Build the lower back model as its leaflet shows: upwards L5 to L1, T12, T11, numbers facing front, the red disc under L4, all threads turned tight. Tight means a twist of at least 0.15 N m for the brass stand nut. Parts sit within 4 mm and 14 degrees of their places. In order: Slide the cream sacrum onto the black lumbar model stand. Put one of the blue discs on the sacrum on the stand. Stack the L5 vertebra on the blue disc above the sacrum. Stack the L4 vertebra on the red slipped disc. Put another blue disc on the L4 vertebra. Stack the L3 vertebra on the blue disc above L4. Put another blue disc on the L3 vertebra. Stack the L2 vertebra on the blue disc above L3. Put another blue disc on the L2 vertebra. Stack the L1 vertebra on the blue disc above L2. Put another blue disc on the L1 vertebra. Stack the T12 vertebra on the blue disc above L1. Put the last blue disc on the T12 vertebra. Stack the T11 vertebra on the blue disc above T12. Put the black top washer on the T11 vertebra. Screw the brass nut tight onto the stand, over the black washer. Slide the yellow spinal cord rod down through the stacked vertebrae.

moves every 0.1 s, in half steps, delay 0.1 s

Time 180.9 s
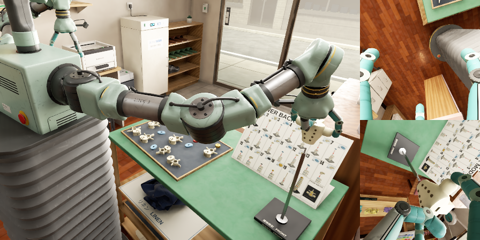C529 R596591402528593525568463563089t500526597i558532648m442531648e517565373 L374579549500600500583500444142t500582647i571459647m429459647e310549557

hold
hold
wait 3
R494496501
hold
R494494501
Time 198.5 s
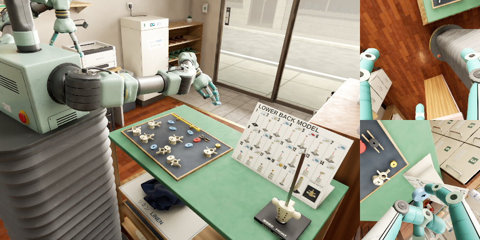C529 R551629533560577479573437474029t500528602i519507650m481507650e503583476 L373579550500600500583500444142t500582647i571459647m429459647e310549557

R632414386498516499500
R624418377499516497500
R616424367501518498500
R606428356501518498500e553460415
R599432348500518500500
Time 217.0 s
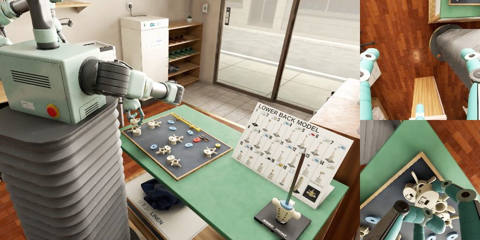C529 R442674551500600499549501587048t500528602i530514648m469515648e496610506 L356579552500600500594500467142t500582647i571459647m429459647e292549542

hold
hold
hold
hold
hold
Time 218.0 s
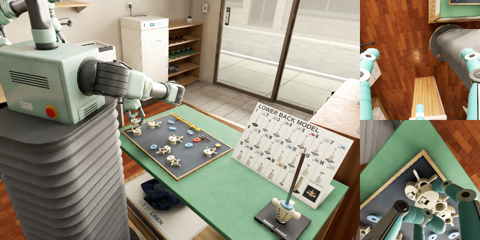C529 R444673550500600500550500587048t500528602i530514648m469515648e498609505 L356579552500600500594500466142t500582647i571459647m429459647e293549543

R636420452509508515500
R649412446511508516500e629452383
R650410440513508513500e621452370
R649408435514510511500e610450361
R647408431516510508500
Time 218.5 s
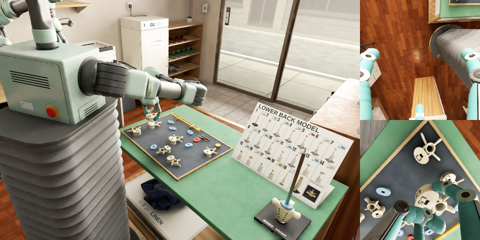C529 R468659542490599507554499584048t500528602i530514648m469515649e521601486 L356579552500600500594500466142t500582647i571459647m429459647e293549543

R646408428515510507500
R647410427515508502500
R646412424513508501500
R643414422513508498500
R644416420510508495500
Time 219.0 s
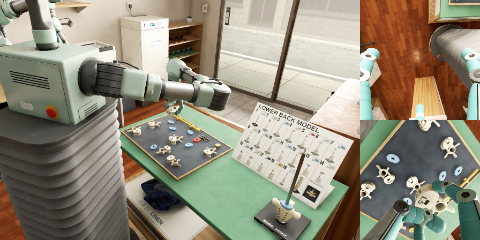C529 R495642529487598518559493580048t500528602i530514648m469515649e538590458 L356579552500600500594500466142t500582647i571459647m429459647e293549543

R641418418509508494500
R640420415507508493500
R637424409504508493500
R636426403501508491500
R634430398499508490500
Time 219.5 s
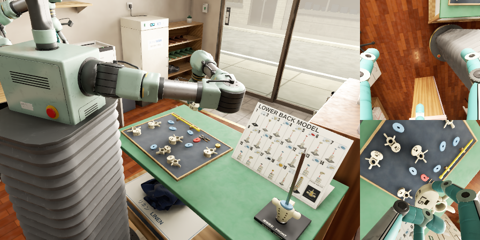C529 R523627514491597524563486577048t500528602i530514648m469515649e542577431 L356579552500600500594500466142t500582647i571459647m429459647e293549543

R633432396497508489500
R630434393496508491500
R626436388496508491500
R620440379494508491500
R614444370493506493500
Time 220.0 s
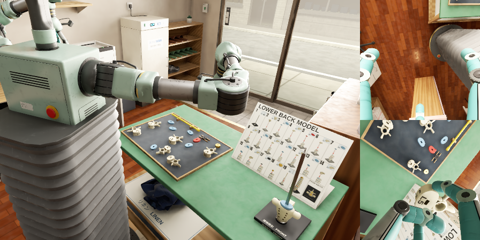C529 R549615494498597523566483573048t500528602i530514648m469515649e539568412 L356579551500600500594500466142t500582647i571459647m429459647e293549543

R608448364490506494500
R605448361489506495500
R602450359489508495500
R599452356489508495500
R589454353490508496500e482486465
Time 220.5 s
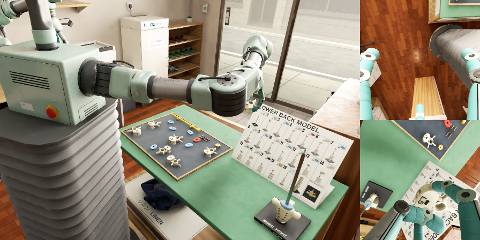C529 R570605469503598518568485571048t500528602i530514648m469515649e534563399 L357579551500600500594500466142t500582647i571459647m429459647e293549543

R579458347489506498500e482488468
R568462337488506500500e485490472
R561466333487506502500
R556466330487506502500
R553468331487504502500
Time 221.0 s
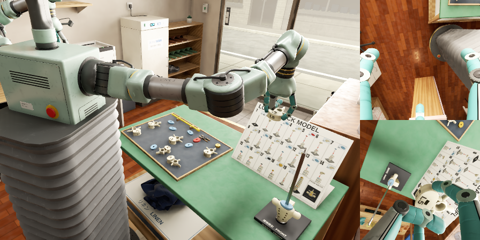C529 R587598440504599511571490569048t500528602i530514648m469515649e530560393 L357579551500600500594500466142t500582647i571459647m429459647e293549543

R552470337487504502500
R546478350487504502500
R534498385e515508521
R522518419
R510528457496502500500
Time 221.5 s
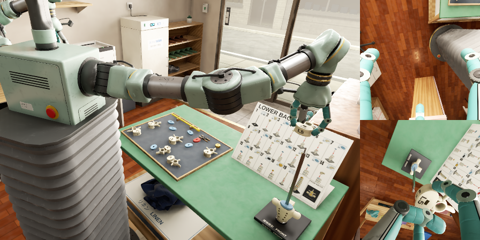C529 R597593409502600504574496568048t500528602i530514648m469515649e530558393 L357579551500600500594500466142t500582647i571459647m429459647e293549543

R504528479
R500518493
hold
hold
hold
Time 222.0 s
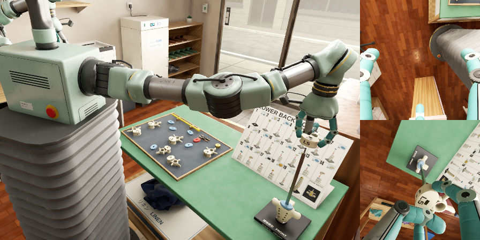C529 R598598404502600502574497567048t500528602i530514648m469515649e531560393 L357579551500600500594500466142t500582647i571459647m429459647e293549543

hold
hold
hold
R493494500
hold
hold
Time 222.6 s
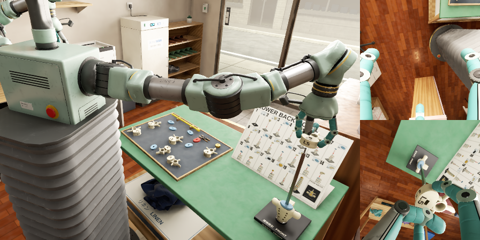C529 R598598404502600502574497567048t500528602i530514648m469515649e531560393 L357579551500600500594500466142t500582647i571459647m429459647e293549543

hold
hold
R497498498
R497500498
R497504498
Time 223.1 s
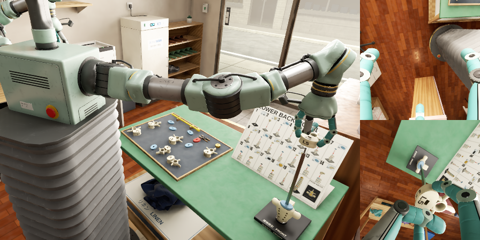C529 R598598404502600502574497567048t500528602i530514648m469515649e530560392 L357579551500600500594500466142t500582647i571459647m429459647e293549543

R498506499501498498500
R497510501
R497512501
R497512501
R498512499499500497500
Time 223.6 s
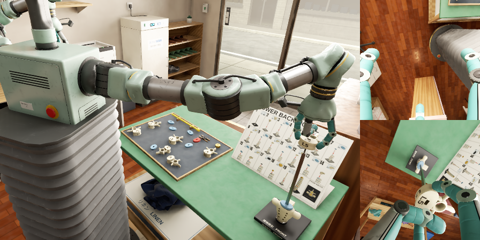C529 R598600404503600502574496568048t500528602i530514648m469515649e530561392 L357579551500600500594500466142t500582647i571459647m429459647e293549543

R497510498
R497510498
R497508498
hold
hold
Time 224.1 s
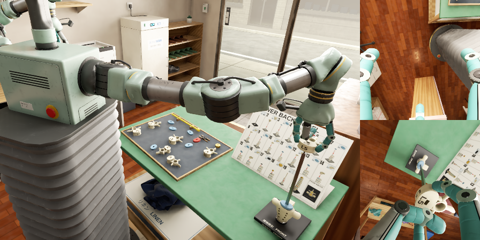C529 R598603404504600502574496568048t500528602i530514648m469515649e529562390 L357579551500600500594500466142t500582647i571459647m429459647e293549543

hold
hold
R496504500
R497510498
R495522497504500498500
R495528497508500491500
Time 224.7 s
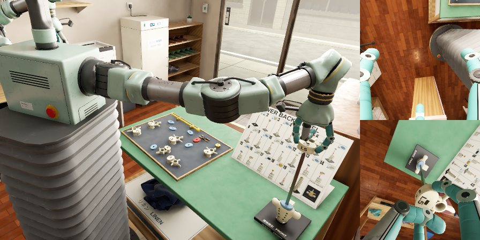C529 R598604405504600502574496568048t500528602i530514648m469515649e529562390 L357579552500600500594500466142t500582647i571459647m429459647e293549543

R493530496516500482500
R493528493524500473500
R491524492533500466500e439554417 Le500500500
R491524492538500462500e433570418 Le500500500
R492524495540500459500e427588424
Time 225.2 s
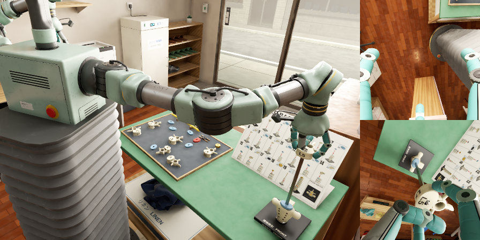C529 R598610404515598512572481566048t500528602i530514648m469514649e522566380 L357579551500600500594500466142t500582647i571459647m429459647e293549543

R493528496539500460500
R493538496534500465500
R493556496528500470500
R495580497520500479500
R497604498e469588497
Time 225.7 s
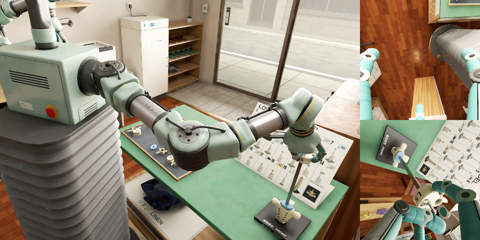C529 R598616404538586534563449558048t500528602i530515648m470515649e509583368 L357579551500600500594500466142t500582647i571459647m429459647e293548543

R497620498e479584508
R497628498e483582516
R497630498e486576519
R497630498e488572523
R497626498e489568526
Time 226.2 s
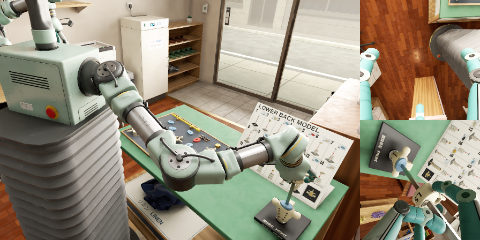C529 R598638404542582538561443555048t500528602i530515648m470515649e505599369 L357579552500600500594500466142t500582647i571459647m429459647e293549543

R497618498e491566530
R496600500
R496576500
R497550498
R497530498
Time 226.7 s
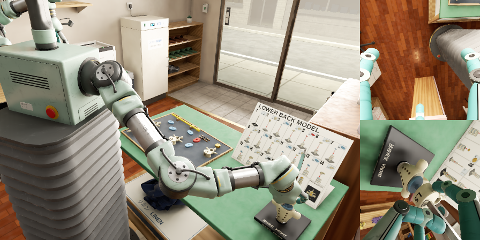C529 R598660404542582538561443555048t500528602i530515648m470515649e503611374 L357579551500600500594500466142t500582647i571459647m429459647e293549543

hold
R497504498
hold
hold
hold
Ri512507500m488507500
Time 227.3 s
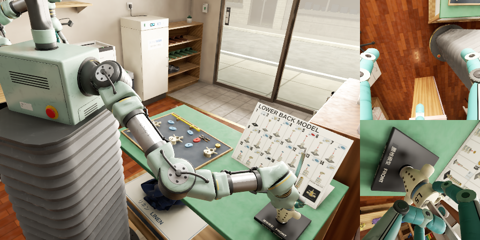C529 R598664404542582538561443555048t500528602i530515648m470516649e503613375 L356579552500600500594500466142t500582647i571459647m429459647e293549543

hold
Ri513507500m487507500
Ri506504499m494504499
Ri500501499m500501499
Ri497500499m503500498
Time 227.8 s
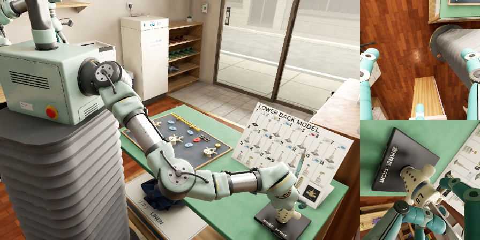C529 R598665404542582538561443556067t500528602i542523648m457523649e503613375 L357579551500600500594500466142t500582647i571459647m429459647e293549543

hold
Ri498500499m502500499
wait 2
R491492492
R480486483
R463474468
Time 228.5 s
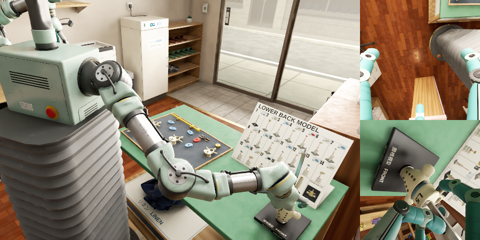C529 R597664404542582538561443556063t500528602i539523647m461523647e503613375 L357579552500600500594500466142t500582647i571459647m429459647e293549543

R449462454
R433448444
R427438447e430478442
R434430485
R449424532
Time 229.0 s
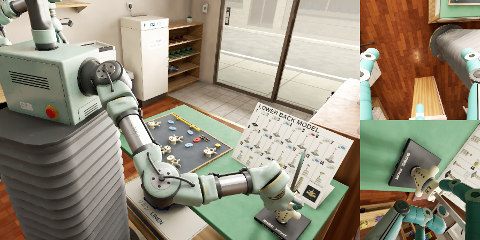C529 R587657395542582538561443555063t500528602i539523647m461523647e494610366 L356579551500600500594500466142t500582647i571459647m429459647e293549543

R470422590501500498500e497466482
R485422630501502498500e525462497
R492424657e548462511
R491426666503502499500e563458520
R482430670503502499500e570458527
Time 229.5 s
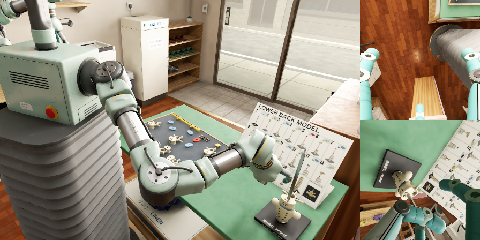C529 R583642414544582537561443555063t500528602i539523647m461523647e493603362 L357579552500600500594500466142t500582647i571459647m429459647e293548543

R470432670503504499500e577458536
R460438671e581456543
R453442671504504498500e585456553
R445454671e590452563
R439464670504504498500e593454577
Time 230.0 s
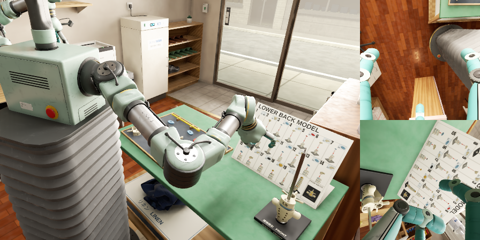C529 R577631447545581537562442553063t500528602i539523647m461523647e507595369 L356579551500600500594500466142t500582647i571459647m429459647e293549543

R430480669e596450588
R425494666504504498500e596448602
R420514662504504498500e598438620
R416532657504506498500
R414552649
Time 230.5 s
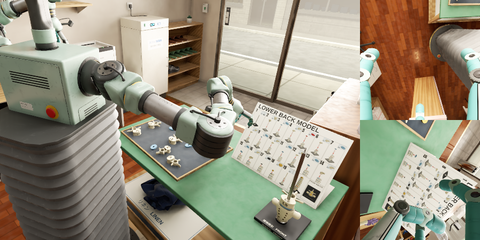C529 R564629479547580537562440551063t500528602i539523647m461523647e525585385 L357579552500600500594500466142t500582647i571459647m429459647e293548543

R411568643504504498500
R412584634503504499500e569436700 Le503500502
R409598627503504499500e549462712
R406610621503504499500
R401620617504504500500
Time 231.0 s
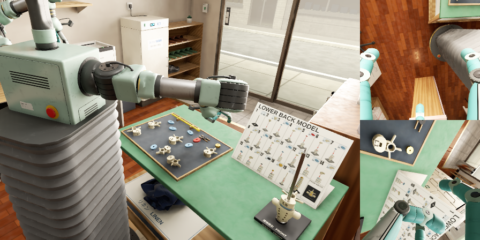C529 R549643506550579536562438548063t500528602i539523647m461523647e540571418 L356579552500600500594500466142t500582647i571459647m429459647e293549543

R404622610e490558701
R405624599503504499500e473578683
R411622586503502499500
R423616570503502499500
R444594548
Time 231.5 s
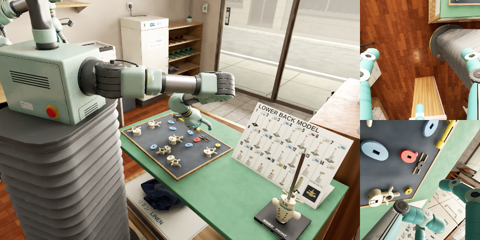C529 R532667526551578536563437546063t500528602i539523647m461523647e540581456 L356579552500600500594500466142t500582647i571459647m429459647e293549543

R467570527
R484540511
hold
hold
hold
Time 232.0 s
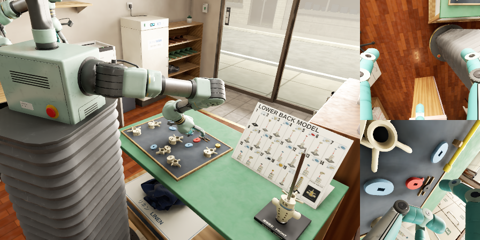C529 R526678531552578536563437545063t500528602i539523647m461523647e534591468 L356579552500600500594500466142t500582647i571459647m429459647e293549543

hold
hold
hold
R502498497
hold
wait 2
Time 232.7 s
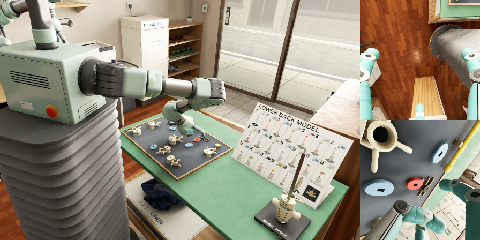C529 R527679531551578537563437545063t500528602i539523647m461523647e534591468 L356579552500600500594500466142t500582647i571459647m429459647e293549543

hold
R501508498
R501520498
R499536497
R499548497500498500500e487538506
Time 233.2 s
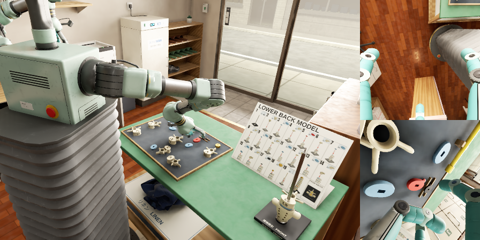C529 R527680531551578536563437545063t500528602i539523647m461523647e534591468 L356579552500600500594500466142t500582647i571459647m429459647e293549543

R499548497e487540502
R499538497
R499522497
hold
R498502499
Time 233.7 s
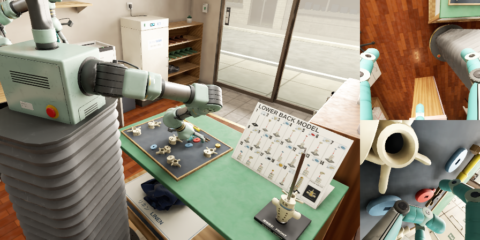C529 R527688531551578537563437546063t500528602i539523647m461523647e532597468 L356579552500600500594500466142t500582647i571459647m429459647e293549543

hold
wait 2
Ri491495501m510494501
Ri494496503m506496503
Ri494496503m506496503
Ri493495502m508495502
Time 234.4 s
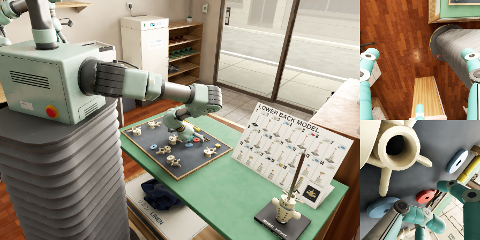C529 R527689531551578537563437546055t500528602i534520648m466520648e532598468 L356579552500600500594500466142t500582647i571459647m429459647e293549543

Ri490494500m510494500
Ri489494499m511494499
Ri489494498m512493498
Ri489494498m512493497
Ri489493497m512492496
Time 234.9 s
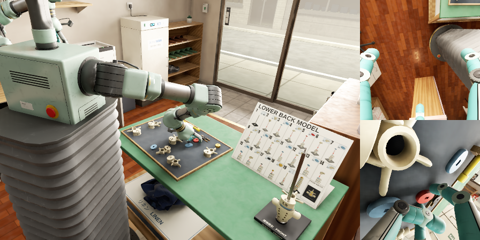C529 R527688531551578537563437546037t500528602i522513649m478513649e532598468 L356579552500600500594500466142t500582647i571459647m429459647e293549543

Ri489493497m512492496
Ri489493496m513492495
hold
Ri489495496
hold
R498502496
R498490496
R499472494
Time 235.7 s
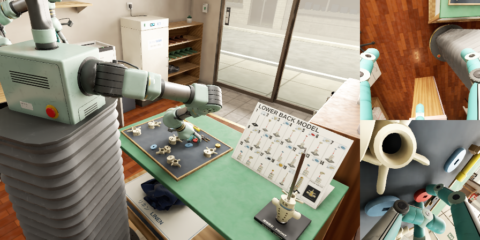C529 R527688531552577537563436545030t500528602i519509649m482509649e532598468 L356579552500600500594500466142t500582647i571459647m429459647e293549543

R505440492500504500500
R520410487500508500500
R546386472500516500500e532432456
R570374456500524500500e536422438
R593368442500532500500e536416423
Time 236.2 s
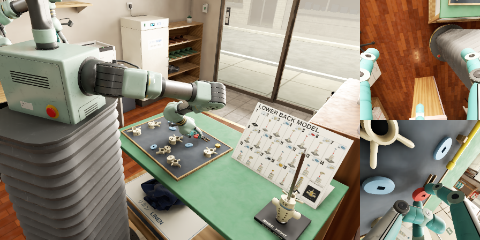C529 R529677530552578535564437544029t500528602i520506649m482505648e536592464 L356579552500600500594500466142t500582647i571459647m429459647e293549543

R603366432500538500500
R609366424500540500500
R607368418500542500500
R607370411501542498500
R603372406501542498500
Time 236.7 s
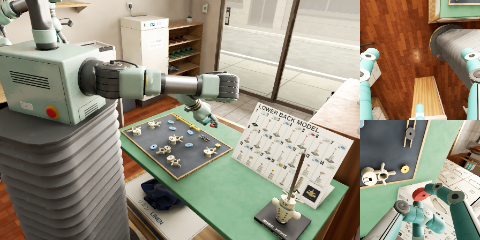C529 R548652517559578522573437527029t500528602i520506649m482505648e542577446 L356579552500600500594500466142t500582647i571459647m429459647e293549543

R600374400499542497500
R597378393498542499500
R594382387498544499500
R592386383500544500500
R587390375500544500500
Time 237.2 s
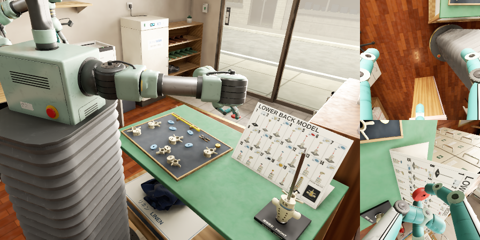C529 R568629498563577506577436507029t500528602i520506649m482505648e542570426 L356579552500600500594500466142t500582647i571459647m429459647e293549543

R583396370500544500500
R577402362498546499500
R572408354498546499500
R567414346498548499500
R562422340499548497500
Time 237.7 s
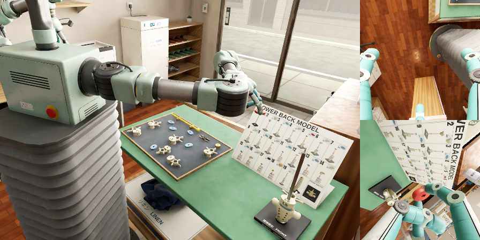C529 R584610473562577487576437484029t500528602i520506649m482505648e539570411 L356579551500600500594500466142t500582647i571459647m429459647e293549543

R555432336499548497500e477516446
R546440331498550499500e478518449
R539452327498550499500e477514446
R530462323498550499500e473498441
R523476323498548499500e467480435 Le502498501
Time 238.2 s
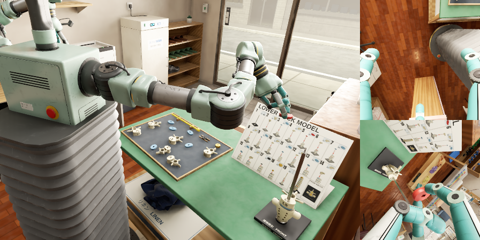C529 R595597441555577468567436461029t500528602i520506649m482505648e534573399 L357579551500600500594500466142t500582647i571459647m429459647e293549543

R515486332498546499500e463468435 Le503500502
R511504365498536499500e467468444
R504518406499526497500
R502526447
R500528474
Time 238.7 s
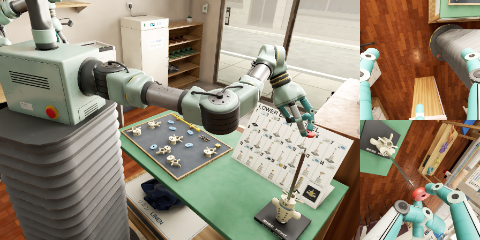C529 R598596412544577454553436445029t500528602i520506649m482505648e528569387 L356579551500600500594500466142t500582647i571459647m429459647e293549543

R499520490
R498510496
hold
R497498498500500500500
hold
